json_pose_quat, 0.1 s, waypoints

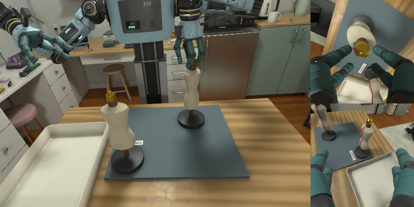R 496 -256 1158, 40 75 -52, 91 -39 13, 112, tips 19 -66 131, 19 66 131, -19 66 131, -19 -66 131. L 442 189 1088, 0 0 -100, 89 45 0, 34, tips 19 25 131, 19 -25 131, -19 -24 131, -19 25 131. Base. Camera 1032 118 1322, -82 -8 -56, -4 100 -9
{"right": {"position": [0.496, -0.256, 1.158], "rotation": [0.218, -0.710, -0.507, -0.437], "gripper": 0.112, "thumb": [0.019, -0.066, 0.131], "index": [0.019, 0.066, 0.131], "middle": [-0.019, 0.066, 0.131], "ring": [-0.019, -0.066, 0.131]}, "left": {"position": [0.442, 0.189, 1.088], "rotation": [0.002, -0.526, -0.850, 0.002], "gripper": 0.034, "thumb": [0.019, 0.025, 0.131], "index": [0.019, -0.025, 0.131], "middle": [-0.019, -0.024, 0.131], "ring": [-0.019, 0.025, 0.131]}, "base": [0.000, 0.000, 0.000]}

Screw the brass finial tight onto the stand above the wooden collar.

{"left": {"position": [0.451, 0.204, 1.088], "rotation": [0.002, -0.052, -0.999, 0.001]}}
